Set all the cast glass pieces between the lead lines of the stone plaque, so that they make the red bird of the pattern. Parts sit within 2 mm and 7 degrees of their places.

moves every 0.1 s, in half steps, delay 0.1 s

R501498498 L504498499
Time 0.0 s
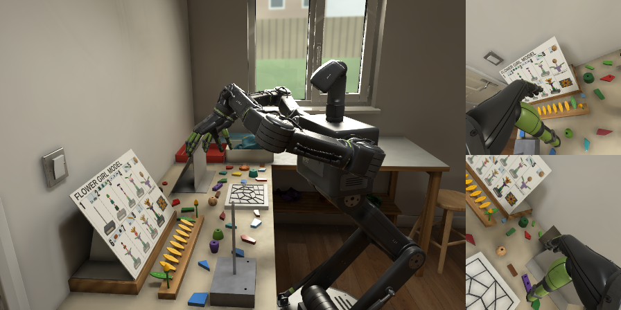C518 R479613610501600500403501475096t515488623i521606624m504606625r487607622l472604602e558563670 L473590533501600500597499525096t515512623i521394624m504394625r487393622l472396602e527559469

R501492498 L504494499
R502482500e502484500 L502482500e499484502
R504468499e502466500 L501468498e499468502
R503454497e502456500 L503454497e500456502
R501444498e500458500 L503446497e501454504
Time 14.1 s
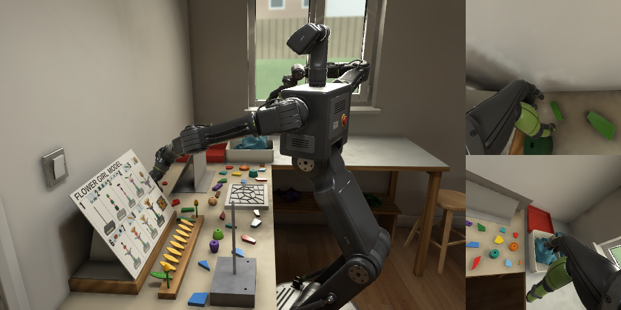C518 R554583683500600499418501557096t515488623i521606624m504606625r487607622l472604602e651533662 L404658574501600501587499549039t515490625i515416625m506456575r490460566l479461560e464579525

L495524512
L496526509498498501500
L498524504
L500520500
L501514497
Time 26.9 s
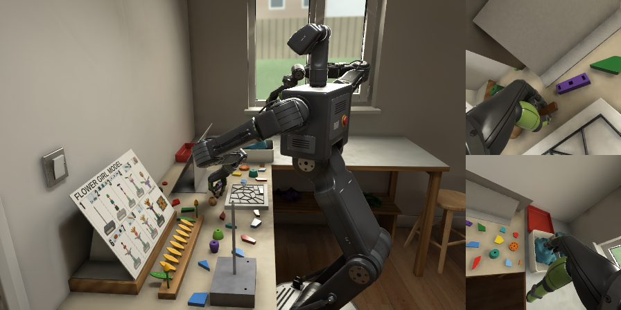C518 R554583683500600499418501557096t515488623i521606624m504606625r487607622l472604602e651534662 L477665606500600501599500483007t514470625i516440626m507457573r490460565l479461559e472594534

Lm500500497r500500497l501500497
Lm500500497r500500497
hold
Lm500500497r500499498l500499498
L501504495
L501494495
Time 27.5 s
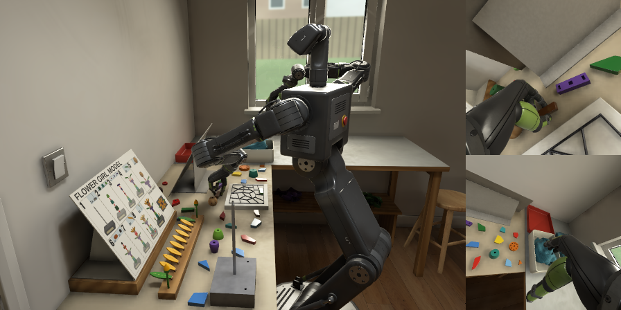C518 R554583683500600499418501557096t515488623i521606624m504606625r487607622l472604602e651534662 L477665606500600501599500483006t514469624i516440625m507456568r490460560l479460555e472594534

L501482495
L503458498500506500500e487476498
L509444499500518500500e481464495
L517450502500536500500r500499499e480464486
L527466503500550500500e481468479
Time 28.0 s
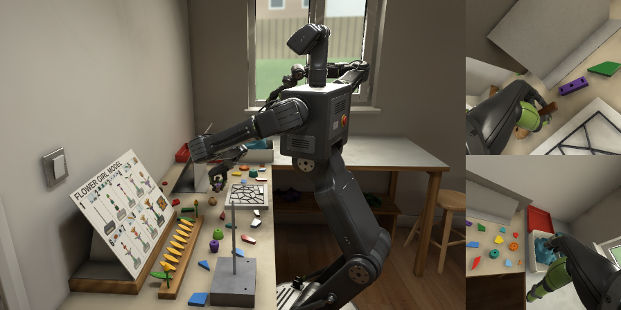C518 R554583683500600499418501557096t515488623i521606624m504606625r487607622l472604602e651534662 L479657606500600500597500474006t514469624i516440625m507456567r490459560l479460554e470589533

L533482504500560500500e484474477
L535494505500566500500e486476476
L538496506502568499500e487474477
L538496506502568499500e488476479
L537498504502566499500e489474485
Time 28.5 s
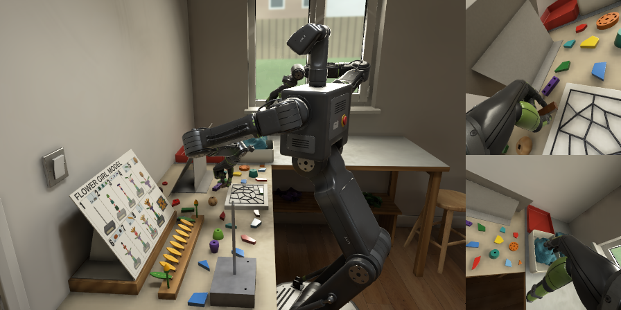C518 R554583683500600499418501557096t515488623i521606624m504606625r487607622l472604602e651534662 L488654608500600500566500425006t514469624i516440625m507456567r490458559l479460554e466582527

L538498506502566499500
L538498506500566500500
L536498507500566500500
L536496507501566497500e494452522
L538496506501568497500e498438540
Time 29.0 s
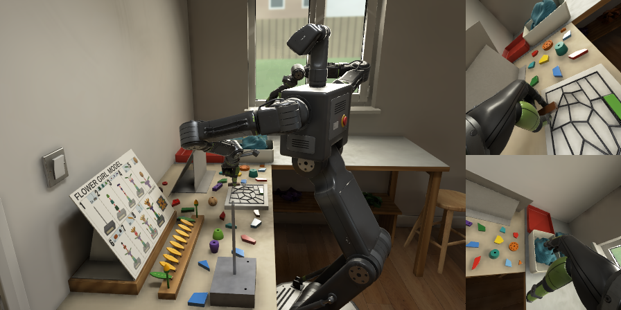C518 R554583683500600499418501557096t515488623i521606624m504606625r487607622l472604602e651534662 L498654610500600500510500401006t514469624i516440625m507456567r490458559l479460554e463574526

L538498506502568499500e504426560
L538498506502566499500
L538496506500566500500
L534494508500562500500
L522494506502546499500e556432590
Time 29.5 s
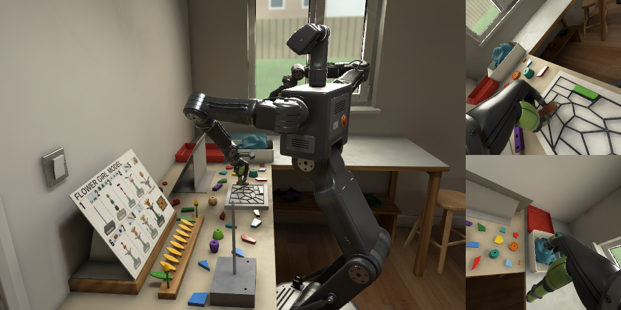C518 R554583683500600499418501557096t515488623i521606624m504606625r487607622l472604602e651534662 L508654612501600500450500413006t514469624i516440625m507456567r490458559l479460554e467553544

L514496501500530500500e526480538
L512500493497522499500e512498516
L511498496499520498500e512498516
L512498500500520500500e508504514
L513498502500520500500e508504514
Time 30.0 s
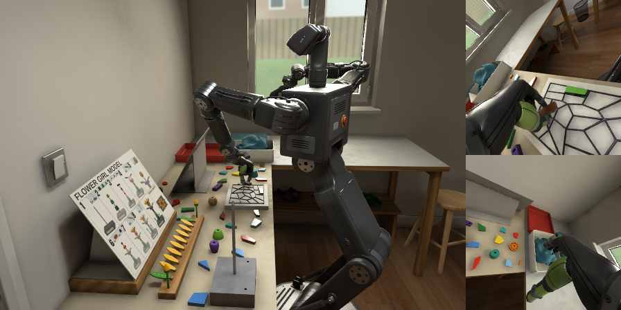C518 R554583683500600499418501557096t515488623i521606624m504606625r487607622l472604602e651534662 L512654613501600500429501429006t514469624i516440625m507456567r490458559l479460554e475545557

L518500503500530500500
L527500503500548500500e523508533
L535496505502560499500e524516534
L537498504500564500500e522524531
L530502504500560500500e519530526
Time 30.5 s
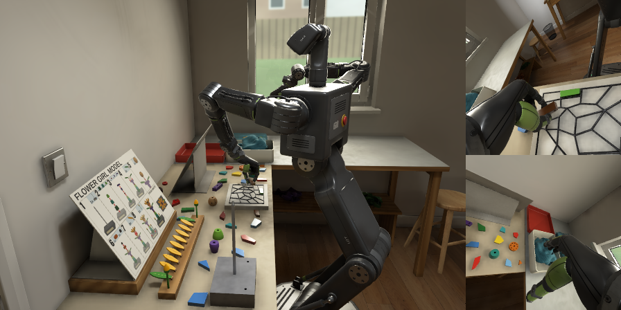C518 R554583683500600499418501557096t515488623i521606624m504606625r487607622l472604602e651534662 L519654614501600500407501463006t514469624i516440625m507456567r490458559l479460554e479546564

L523504503500548500500e514536520
L514504501500530500500e510526513
L508504498500514500500e501518502
hold
hold
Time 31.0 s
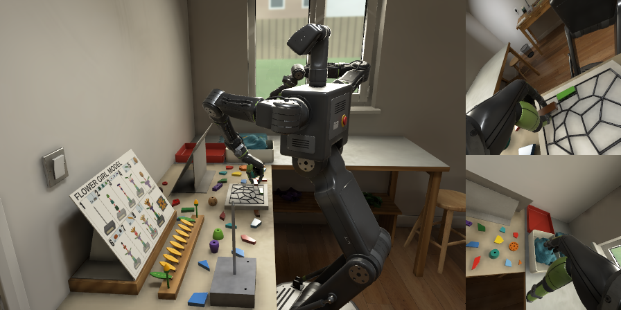C518 R554583683500600499418501557096t515488623i521606624m504606625r487607622l472604602e651534662 L523655615501600499400501494006t514469624i516440625m507456567r490458559l479460554e482554568

L499500498
hold
hold
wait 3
L502502499
L503506498501498502500e497514499
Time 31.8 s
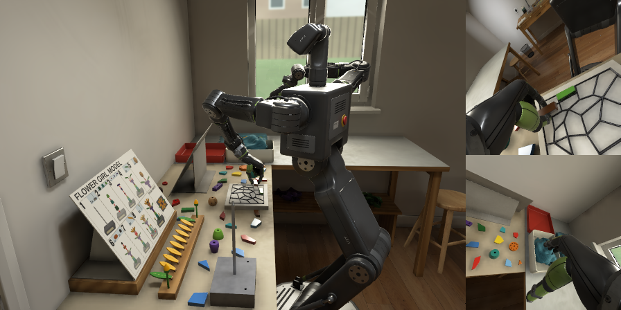C518 R554583683500600499418501557096t515488623i521606624m504606625r487607622l472604602e651533662 L523655615501600499400501494006t514469624i516440625m507456567r490458559l479460554e482554568

L503512498e497516495
L503512498e497516499
L502512499e497520495
L501506497t501495499i501504499
L500504496t500498500i500501500
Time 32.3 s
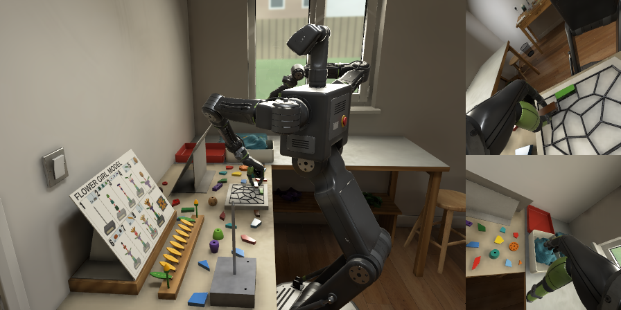C518 R554583683500600499418501557096t515488623i521606624m504606625r487607622l472604602e651534662 L524659616500600500400500493006t514469624i516440625m507456567r490458559l479460554e481558567

Lt500501500i500499500
Lt500503500i499497500
hold
hold
hold
